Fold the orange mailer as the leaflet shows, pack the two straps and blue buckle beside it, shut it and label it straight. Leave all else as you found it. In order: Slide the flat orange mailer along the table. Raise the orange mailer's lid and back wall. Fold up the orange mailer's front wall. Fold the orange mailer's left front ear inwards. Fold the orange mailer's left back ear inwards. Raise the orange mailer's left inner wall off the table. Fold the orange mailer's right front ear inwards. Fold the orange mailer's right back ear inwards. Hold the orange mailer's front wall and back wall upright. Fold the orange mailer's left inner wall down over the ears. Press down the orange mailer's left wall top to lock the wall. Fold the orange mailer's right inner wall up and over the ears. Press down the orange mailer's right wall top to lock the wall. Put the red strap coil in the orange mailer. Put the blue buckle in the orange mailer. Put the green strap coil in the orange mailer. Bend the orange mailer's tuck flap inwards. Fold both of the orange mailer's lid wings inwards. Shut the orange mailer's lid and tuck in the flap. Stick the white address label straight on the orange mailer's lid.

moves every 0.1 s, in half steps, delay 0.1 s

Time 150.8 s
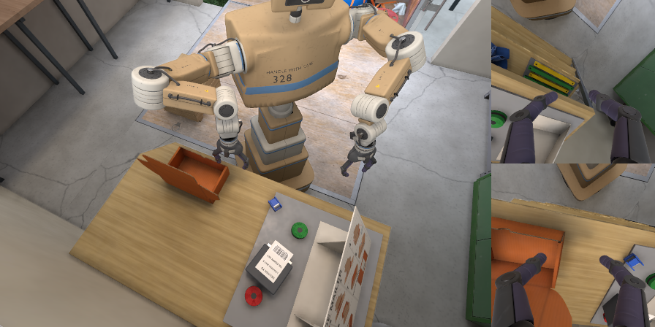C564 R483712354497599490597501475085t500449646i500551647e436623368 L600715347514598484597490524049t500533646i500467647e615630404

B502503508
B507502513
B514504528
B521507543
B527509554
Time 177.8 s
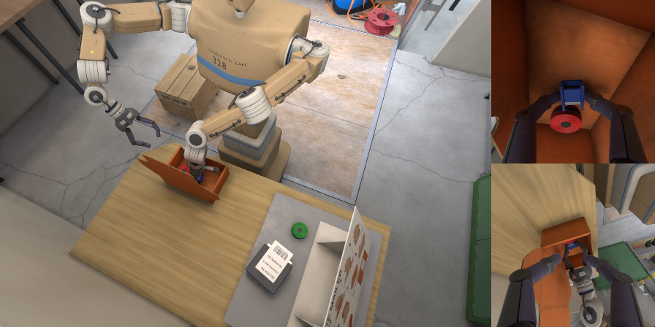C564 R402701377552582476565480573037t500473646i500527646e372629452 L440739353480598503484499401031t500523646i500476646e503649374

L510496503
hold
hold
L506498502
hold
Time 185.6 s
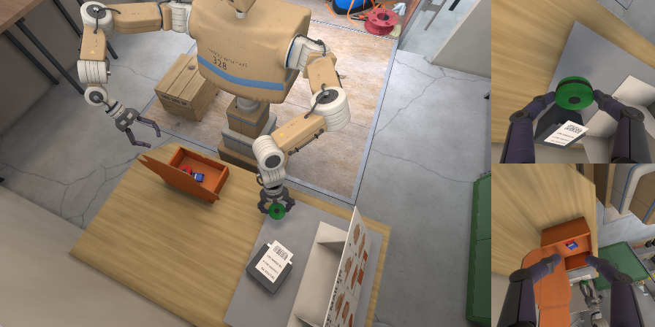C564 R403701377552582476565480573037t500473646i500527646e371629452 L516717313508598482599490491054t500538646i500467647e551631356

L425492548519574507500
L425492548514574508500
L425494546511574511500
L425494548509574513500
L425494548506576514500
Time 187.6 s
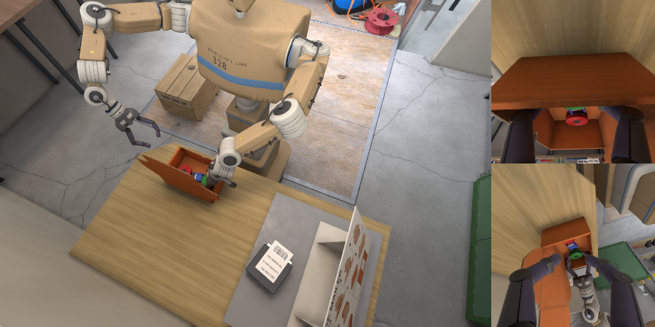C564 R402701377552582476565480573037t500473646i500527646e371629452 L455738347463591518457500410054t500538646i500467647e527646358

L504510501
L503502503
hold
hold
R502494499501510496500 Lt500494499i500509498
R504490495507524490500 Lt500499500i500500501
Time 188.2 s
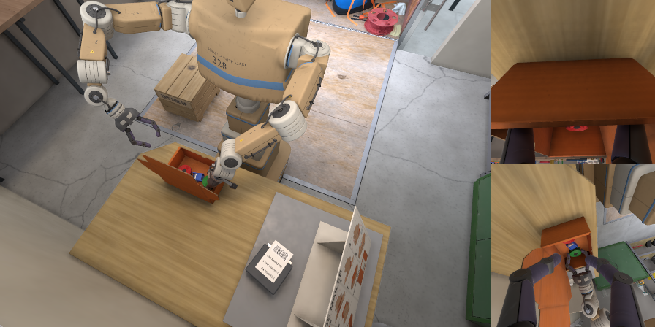C564 R402701377552582475566480572037t500473646i500527646e371629453 L455739347463591517457500410054t500538646i500467647e527648358

R503486490514540481500 L501494502t500502500i500498500
R502482486518552474500 L504488501t500504500i500496500
R502478484519558468500 L504468501t500509500i500489500
R502478484523562463500 L506446500i500490500
R500478484526562459500 L509426498t500503500i500493500
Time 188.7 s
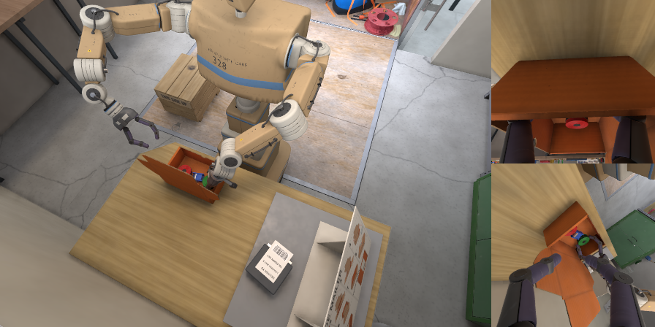C564 R403697373556574463582454533037t500473646i500527646e366636458 L455734347463591517457500410068t500545646i500460647e529643358

R501480482528558458500 L513416499t500499500
R500480479531556455500 L527414493500498506500
R496482478532552453500 L543422487500494515500e576462488
R498482479534548451500 L569432476501490527500e621478484
R498484479535546449500 L589440464504486538500e657502488
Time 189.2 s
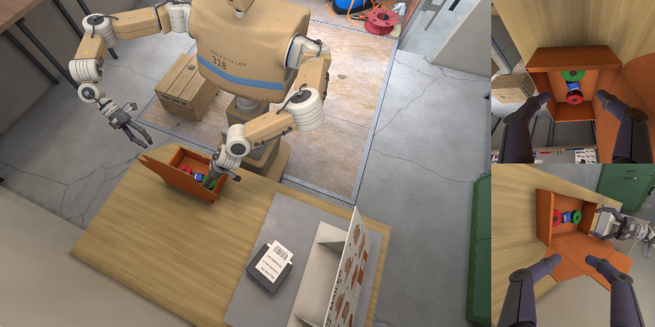C564 R401692366562562452557422474037t500473646i500527646e364645458 L462713345455588515461496408073t500545646i500456647e549632356

R498484477530542446500 L589446450507486541500
R496484476525540440500 L569450438510488538500
R494486476525536434500 L532460424514490531500
R494488476523530434500 L496468416519492522500
R495490474520526435500 L481480433517494513500
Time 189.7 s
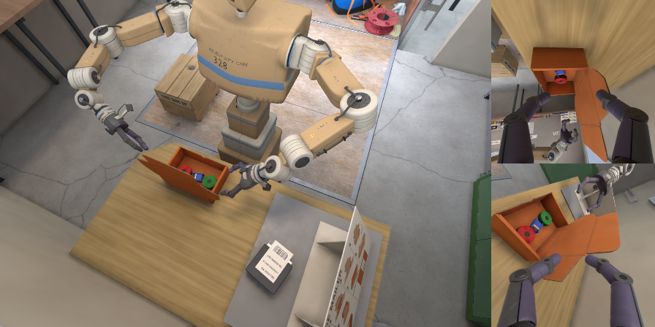C564 R400688359571539442495420440037t500473646i500527646e365658457 L478700327427567515474493404073t500545646i500456647e570639355

R496488476520522437500 L483488456512496508500
R500488485515514452500 L493492481507498504500
R502492494509508469500
R502494499502502484500
hold
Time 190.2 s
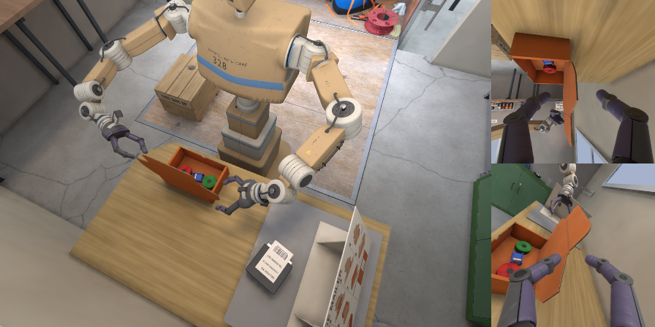C564 R399685354575515435454442433037t500473646i500527646e367667456 L475697319423561519477500403073t500545646i500456647e565641354

hold
R503498503
R506498502 L499498504t500495500i500504500
R513496497 L495500505
R523496492 L491506504t500495500i500505500
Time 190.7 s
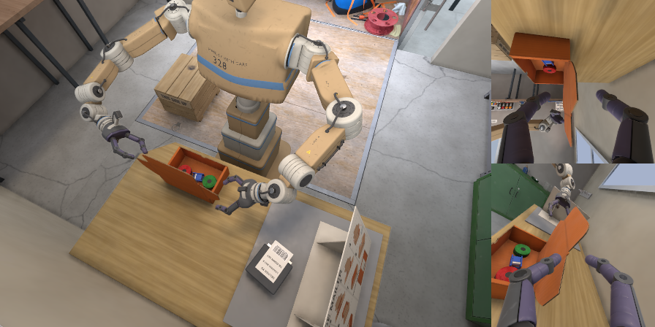C564 R400685353575515435454441433037t500473646i500527646e368668455 L474698319423562519477500403070t500543646i500457647e564641354

R535496485 L484512506500502500500t500495500i500505500
R545498479e510500478 L478518506t500495500i500505500
R543498481499500502500e512500478 L479516507500502500500t500495500i500505500
R535496485497498503500e515498475 L484512506500502500500t500495500i500505500
R521496491494496507500e513494477 L490506506t500495500i500505500
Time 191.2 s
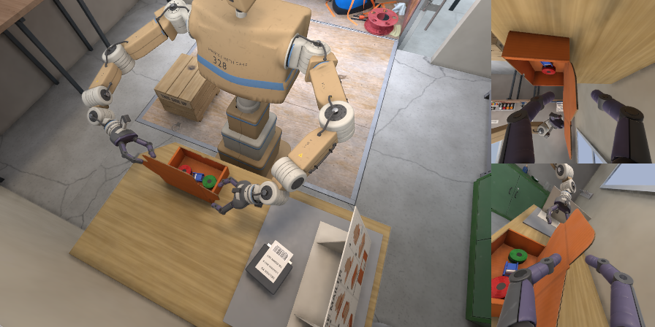C564 R410685348575515436455441433037t500473646i500527646e370668451 L469702319424562520475501403056t500536646i500464647e559644353

R509496498492494508500 Lt500495500i500505500
R503498503489494509500 Lt500495500i500506500
R501496502487494511500 Lt500495500i500506500
R501496502487494509500 Lt500495500i500506500
R502498501489494509500 Lt500494500i500506500
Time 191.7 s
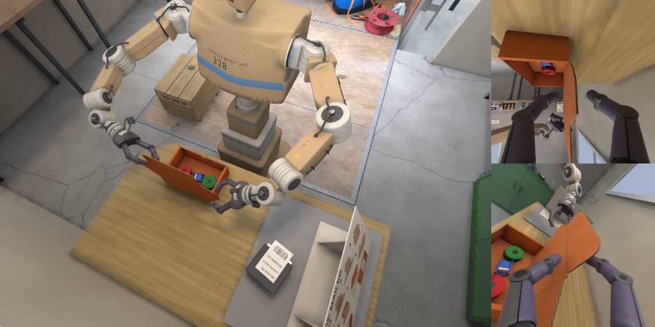C564 R411685347577516438464431437037t500473646i500527646e371666448 L468703320424562520475501403040t500528646i500471647e558644353

R504498501489494509500 Lt500495500i500506500
R503496503489494509500 Lt500495500i500506500
R503496503487494509500 Lt500495500i500506500
R501498502487494511500 Lt500495500i500506500
R503496503487494509500 Lt500495500i500506500
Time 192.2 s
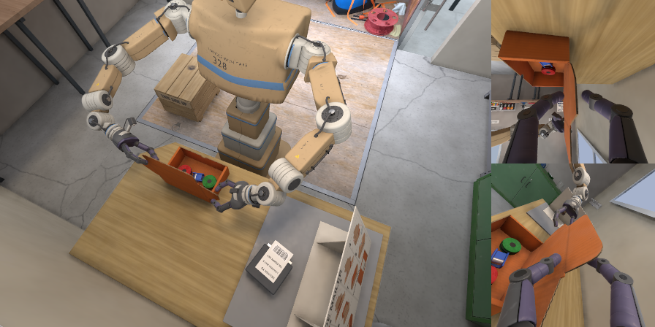C564 R412685346579516441474422444037t500473646i500527646e373664446 L468703320424562520475501403024t500520646i500480647e558644353

R504496501487494509500 Lt500495500i500506500
R504498501487494509500 Lt500495500i500506500
R501498502489496509500 Lt500495500i500506500
R501496502489496509500 Lt500495500i500506500
R503496503487494509500 Lt500495500i500506500
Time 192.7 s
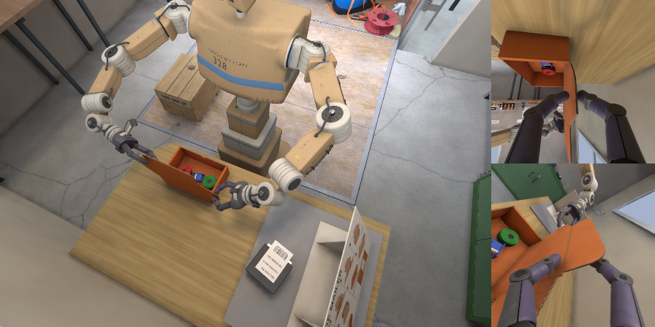C564 R412685346581516444485413453037t500473646i500527646e374663444 L468703320424562520475501403007t500512646i500489647e558644353

R503496503490494507500 Lt500495500i500506500
R503498503493496504500 Lt500494500i500506500
Lt500496498i500507497
R501498504 Lt500489494i500517490
L500498506t500483490i500527483
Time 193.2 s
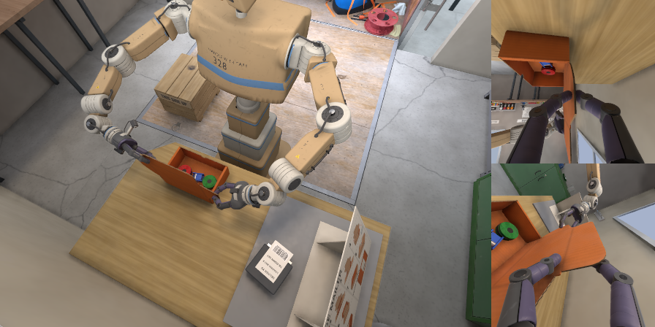C564 R412685346582516446489410458037t500473646i500527646e375662443 L468703320424562520475501403000t500508646i500493647e558644353

Lt500481489i500528482
Li500527484
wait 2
L503494503
R502498507
hold
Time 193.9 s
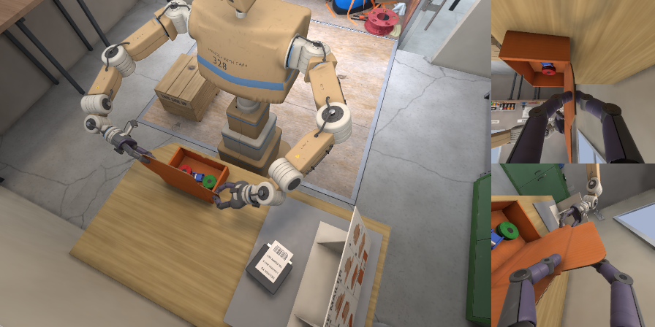C564 R412685346582516446489410458037t500473646i500527646e375662443 L468703320424562521475501403000t500507645i500494646e559644353

hold
hold
R503496505492498506500
R504496507482498514500
R507496510467496522500
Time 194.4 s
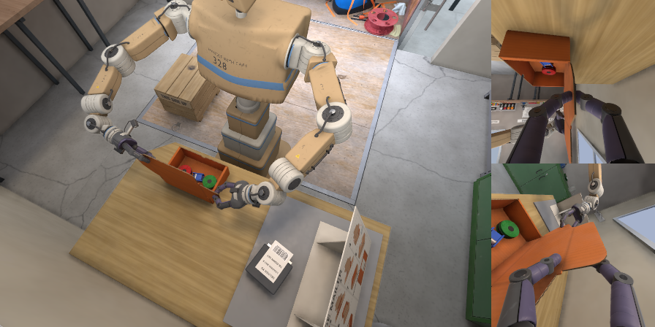C564 R412685346582516445494407464038t500473646i500527646e374662444 L468703320424562521475501403000t500507645i500494646e559644353

R509496513457492529500
R510496515449494534500
R512496516446496537500i500499500 L501496502
R510498517446496539500
R510500515445494541500
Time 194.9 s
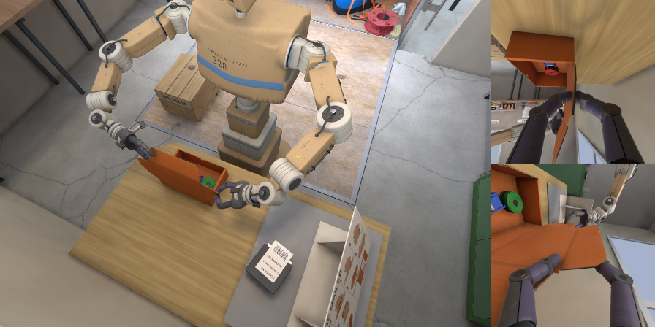C564 R415685350580516441529406515038t500471646i500526646e369663451 L469702320424562520475501403000t500507645i500493646e559644353

R511504513447494541500i500501501
R511504513447496541500
R509504513448496539500e493492509
R507504510452496539500i500502501
R506504508465496530500t500501500i500503501
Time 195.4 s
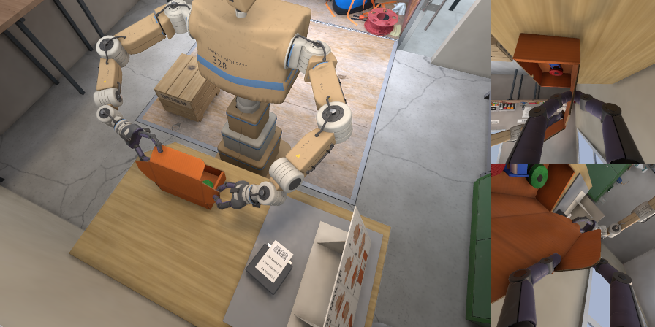C564 R416687352576516438555434551035t500473646i500525646e366661455 L469702320424562520475501403000t500507645i500493647e559644353

R506502508476496520500
R505500505487498511500
Rt500499500i500504501
hold
hold
R500496500511500491500t500498500i500504500
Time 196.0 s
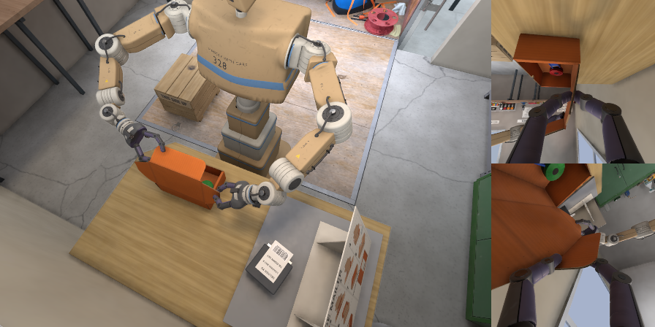C564 R417688353576515437560446558036t500474646i500526647e366661456 L469703320424562520475501403000t500507645i500493647e559644353

R499494498526500480500i500504500
R495490495545502465500
R494486490561506451500
R493486490574506444500
R488488492576506444500
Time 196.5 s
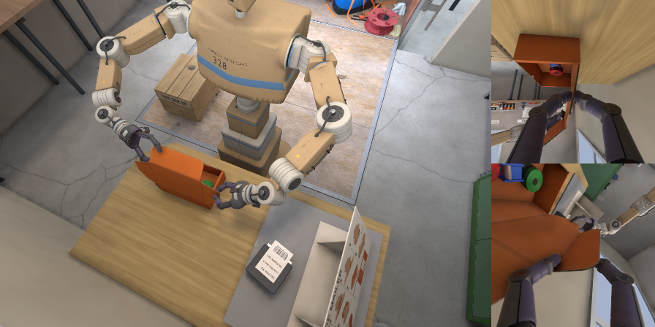C564 R415686350579516441534408521042t500472646i500530647e368662452 L468702320424562520475501403000t500507645i500493647e559644353

R475490501568506450500t500501500i500499499 Lt500483491i500528483
R463492515551504464500i500498499
R447496527522500489500
R437500534492496514500i500498500
R443506534464490540500
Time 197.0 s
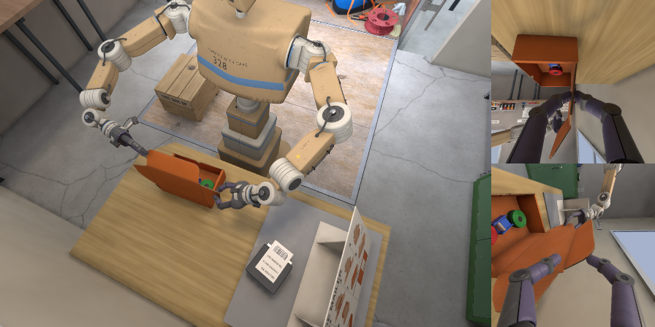C564 R403685354582518445514402487039t500473646i500529646e368660451 L468702320424562520475501403000t500507645i500493647e559644353

R456512531445484557500
R463514529438480568500i500499500
R468514526437476570500
R468514526436470572500
R466514526436466572500
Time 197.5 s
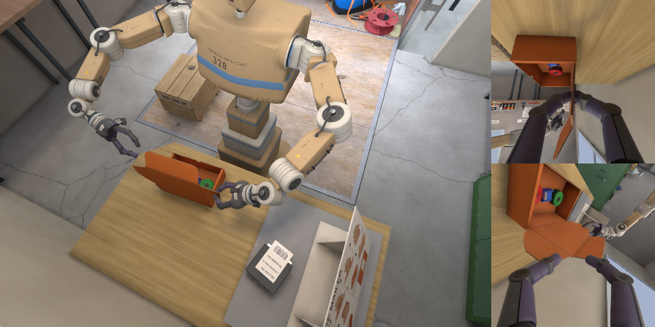C564 R393689360577534446559430540038t500473646i500527646e365650456 L468702320424562520475501403000t500507645i500493647e559644353

R468514524439464568500
R473514524447464564500
R480508519462472548500
R488504513475482528500
R496502507487490515500
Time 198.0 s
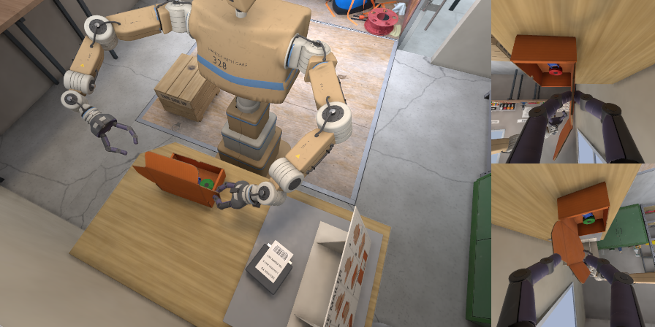C564 R384694366570549448561497579038t500473646i500527646e365643458 L468702320424562520475501403000t500507645i500493647e559644353

hold
hold
hold
R503502480498496506500t500504500i500495500
R508508457498492514500
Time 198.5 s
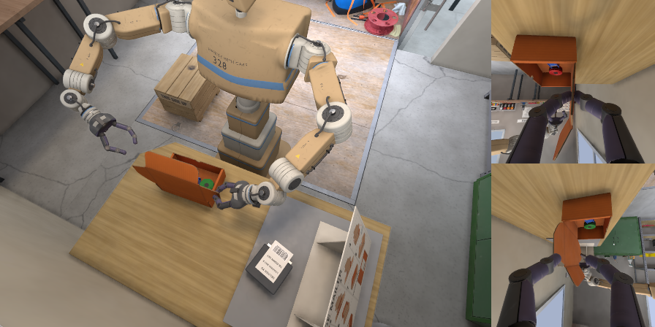C564 R384695364569551449559501581036t500473646i500527646e366643456 L468702320424562520475501403000t500507645i500493647e559644353

R514514433498488520500t500504500
R521520425498488522500t500504500i500495500
R531524446498492514500t500504500i500496500
R539524473498498506500t500504500i500496500
R529516492t500504500i500495500
